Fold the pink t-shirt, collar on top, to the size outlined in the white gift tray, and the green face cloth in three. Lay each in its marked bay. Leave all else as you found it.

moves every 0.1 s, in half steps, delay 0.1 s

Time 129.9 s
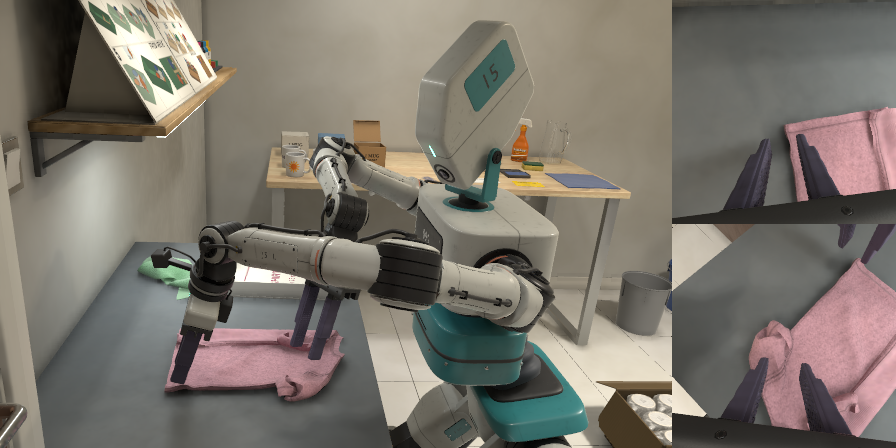C519 R492638479476595481436499577043e501568566 L438641464469594510491487599034e524570420

R502510462493524496500 L497520514
R502510464495522495500e512504466 L497518512498500500500
R501510469495518495500e510502472 L497516512498500500500
R501508476495514497500 L498512510498500500500
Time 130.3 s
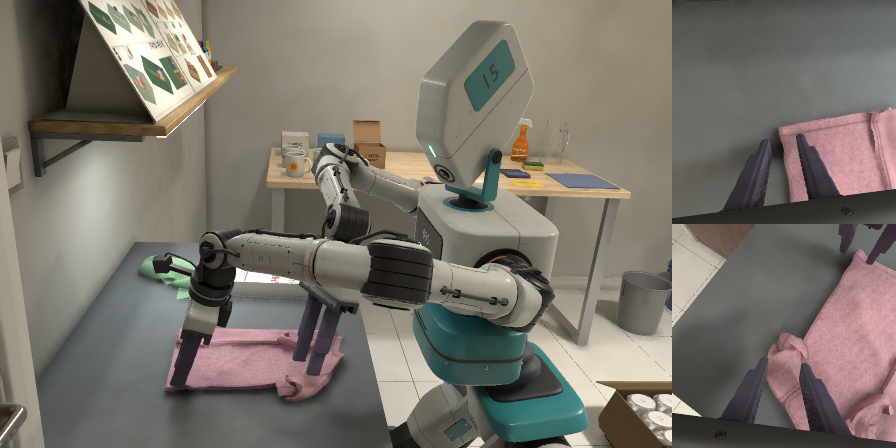C519 R493641471476595481451506587043e503569559 L437645467469595508491488599034e522571422

R502506480497512497500 L498510508
R501504486498508500500 L499508504
R500502492498504500500 L502504502
hold
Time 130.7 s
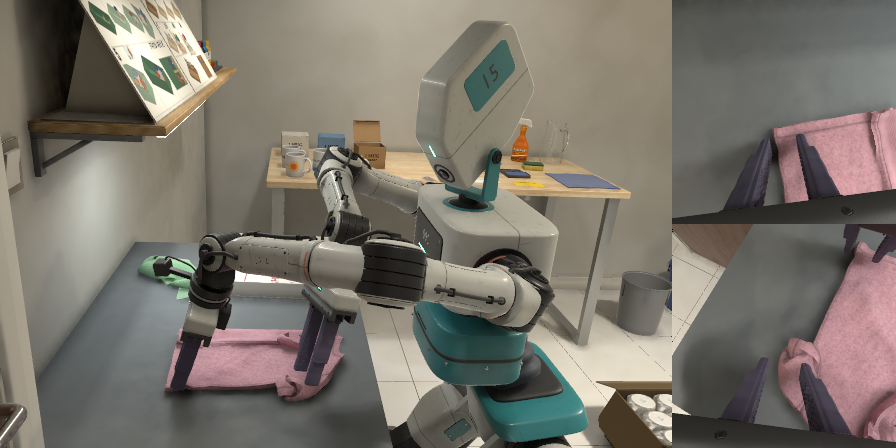C519 R493642466476595480460509591043e504570554 L437648469469595507491489599034e520572424

R500500500
L498500500
hold
hold
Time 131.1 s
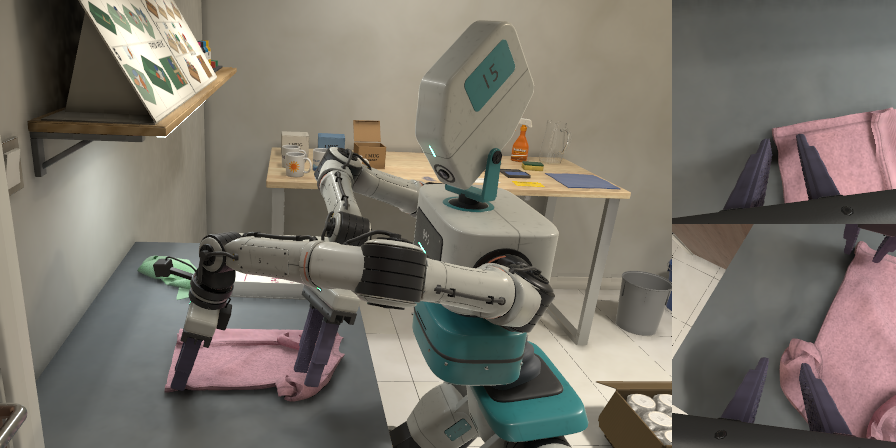C519 R493642466476595480460509591043e504570554 L437648469469595507491489599034e520572423

R500504500 L500502500498500500500
R500508500 L500504500
R500514500 L500508500e499494506
R500518498 L500510500498500500500e499496506
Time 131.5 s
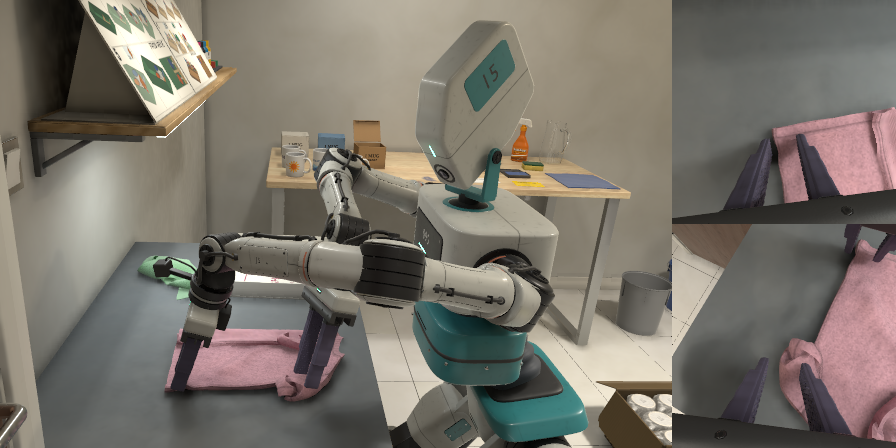C519 R493644466476595480460509591043e504571554 L437648469469595507491490599034e520572424

R500522498 L500510502498500502500
R500524500 L500512500498500502500
R500524500 L500512500498500500500
R500520498 L502510500498500500500
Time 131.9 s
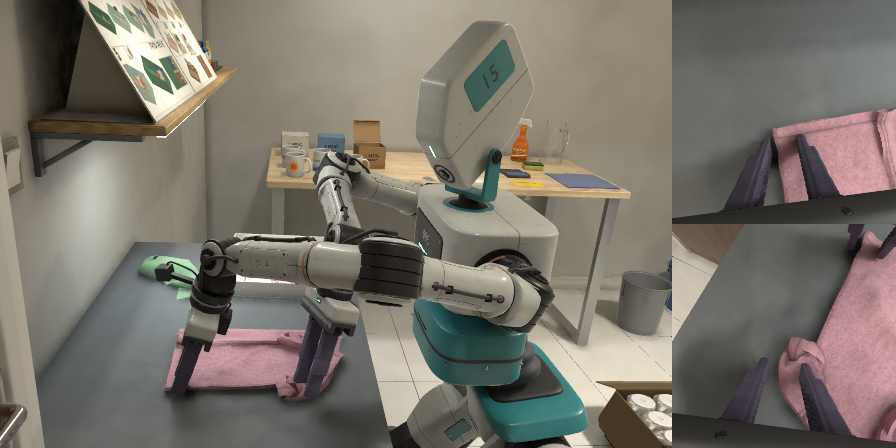C519 R493649466476595480460509591043e503573554 L437651469468595505491492599034e520571425

R500514498 L500508500498500500500
R500510500 L500504500
L500504500
hold
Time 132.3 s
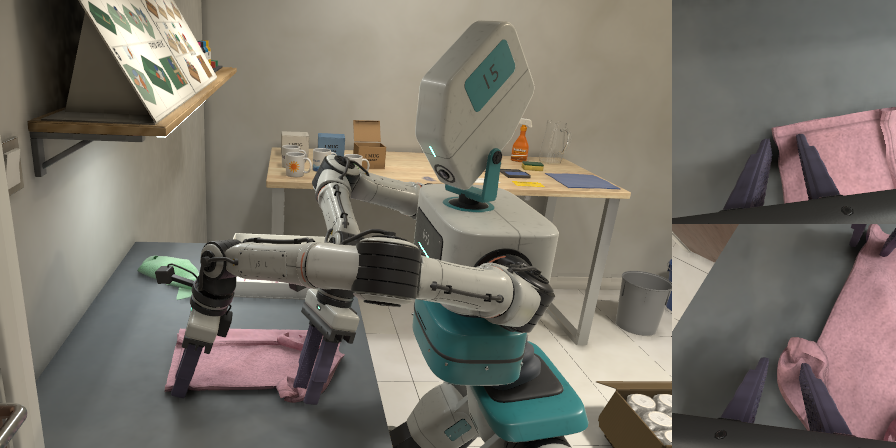C519 R493651466476595480460509591043e503575553 L437652469469595504491493599034e519572425

hold
R500504500500500500497 L500504500500500500497
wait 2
R500502500500500498497
L500504500500500500497
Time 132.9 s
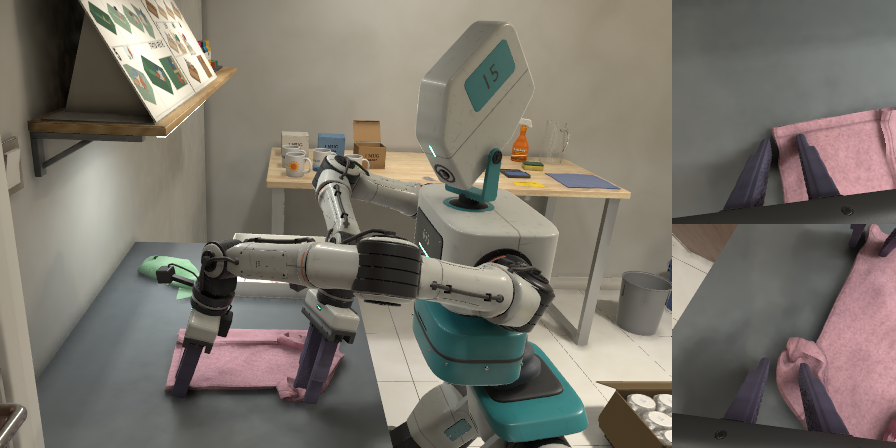C519 R493651466476595480460509591040e503574553 L437652469469595504491493599032e519572425

R500502498498500500497
L500504500500500500497
R500502498500500500497
L500502500500500498497
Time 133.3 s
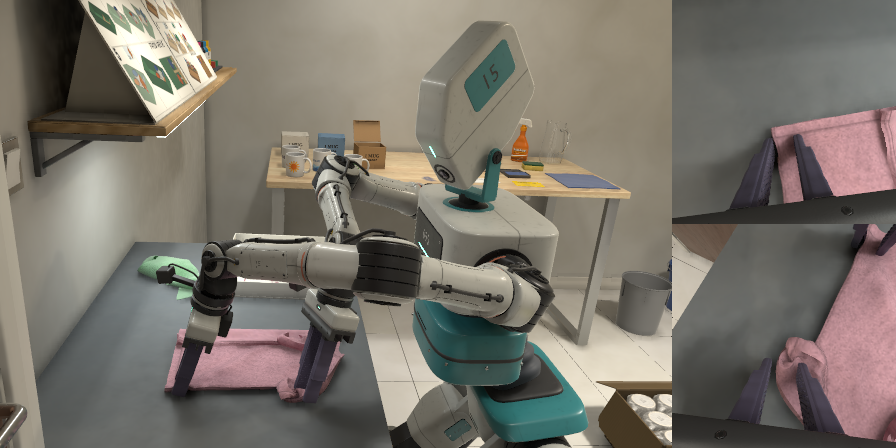C519 R493651466476595480460509591034e503575553 L437652469468595503491493599027e519572426

R500502500500500500497
L500502500500500500497
R500502498498500500497
L500502500500500500497
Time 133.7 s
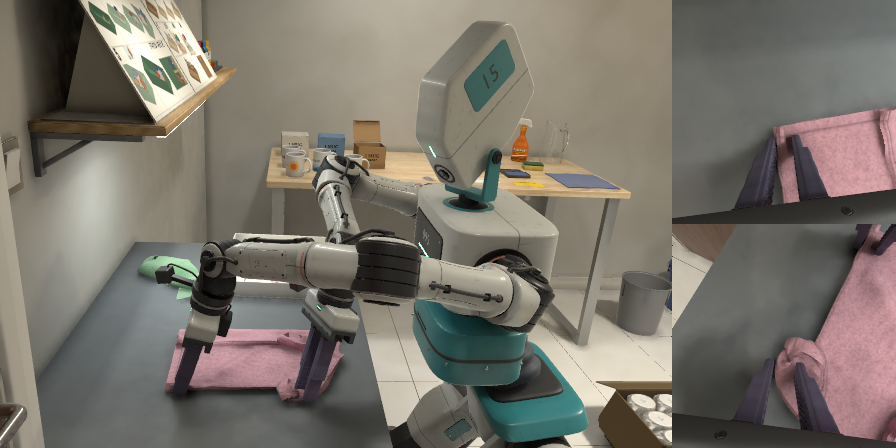C519 R493651466476595480460509591028e503574553 L437652469469595504491493599021e519572426

R500502500500500498497
L498502498500500500497
R500502498500500500497
L500502498500500500497
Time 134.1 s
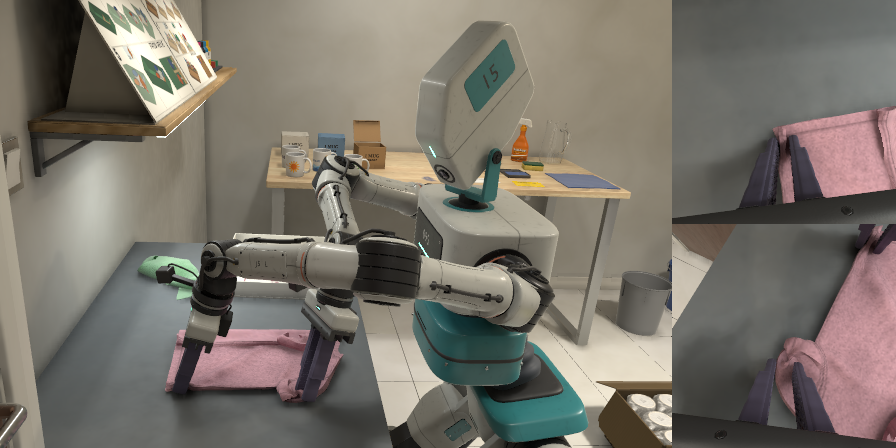C519 R493651466476595480460509591023e503575553 L437652469469595504491493599015e519572426

R500502498498500500497
L500504498500500500497
R498502500500500500497
L498504498500500500497
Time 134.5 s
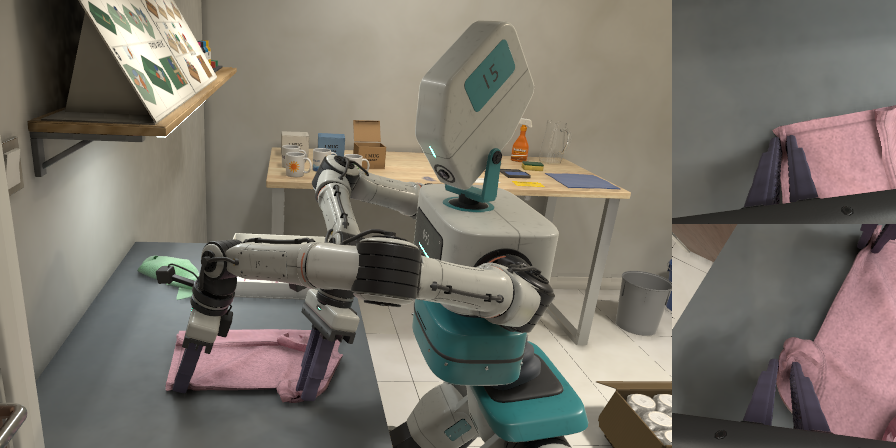C519 R493651466476595480460510591017e503575553 L437652469469595504491493599009e519572425

R500502498500500500497
L500504500498500500497
R500502498498500500497
hold
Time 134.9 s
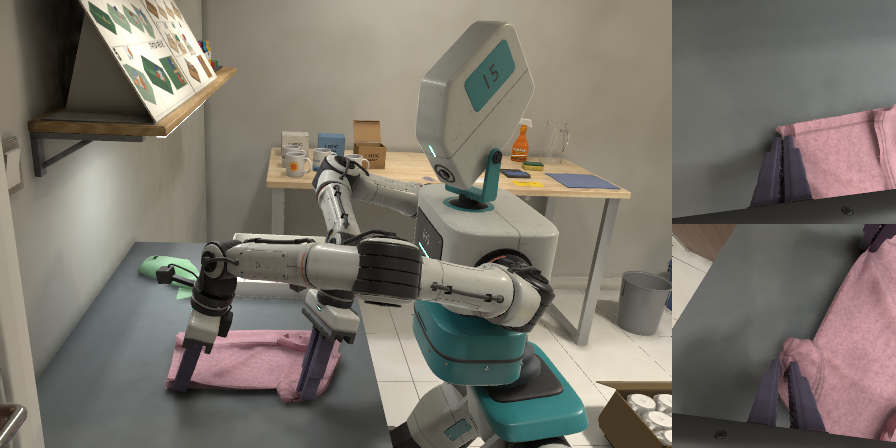C519 R493651466476595480460509591012e503575553 L437652469468595504491493599002e519572425

R498502500500500500497
hold
L500504500500500498507
hold
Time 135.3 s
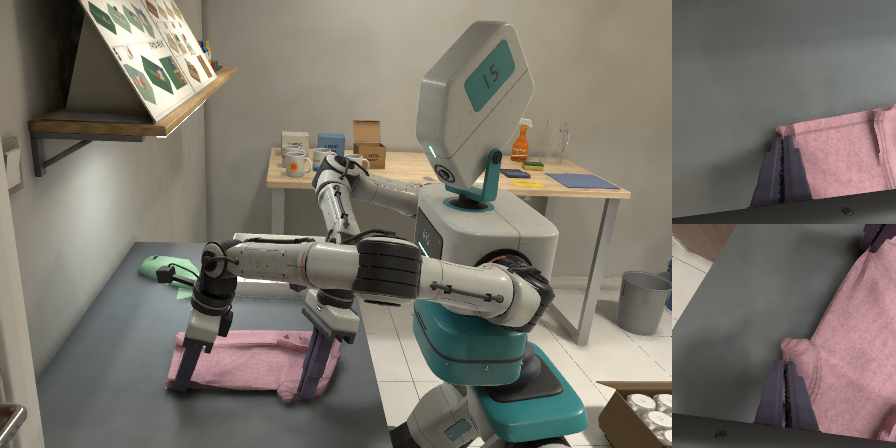C519 R493651466476595480460509591005e503575553 L437652469468595504491493599002e519572425

L500504500500500500500
hold
hold
hold
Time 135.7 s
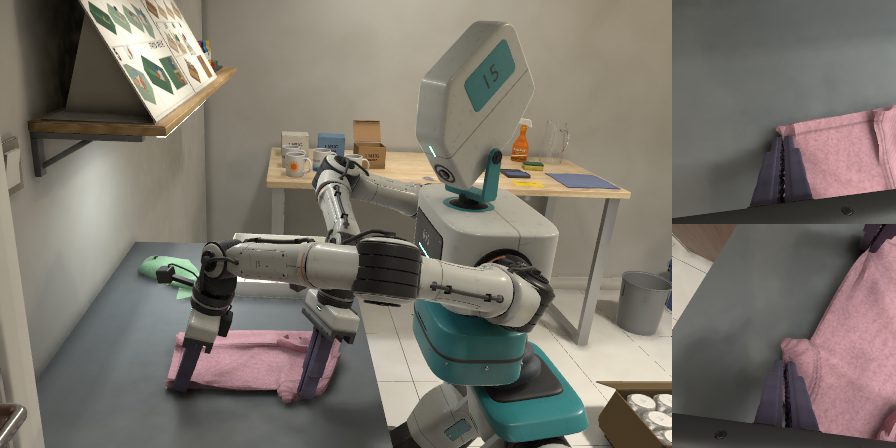C519 R493651466476595480460509591005e503575553 L437652469469595504491493599003e519572425

hold
R500498500500500500497 L500502500500500500504
R500494500498502500500 L500500500
R500490500498504500500 L500496500
R500484502498506500504 L500492502498500500500
R501476506498508500500 L499488504
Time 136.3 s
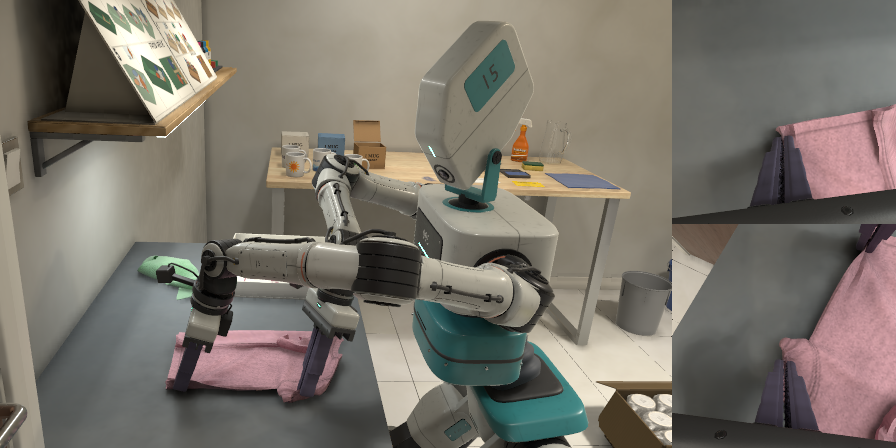C519 R493650466476595480462510592004e503574554 L437651469469595504491493599002e519572425

R499472512496510499500 L499484506
R499470516496510499500e502476519 L498484508498500500500
R498472518497512497500 L499484512
R499472524495514497500 L499484514496500499500
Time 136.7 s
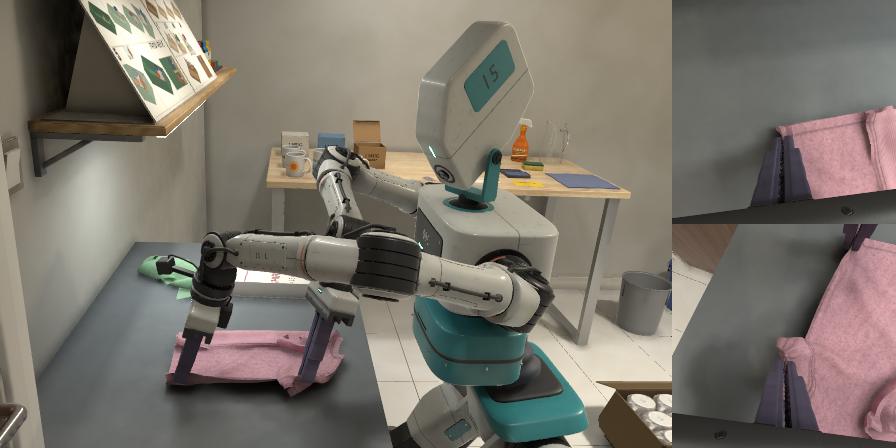C519 R493644469475594479469513594004e503570557 L437648471469595502491495599002e519570427

R500472529491518496500 L499484514496500501500
R501472535490518498500 L500484520496500501500e495482523
R499474541491518496500 L499486524494500501500
R498478547491518496500 L499488524494500499500
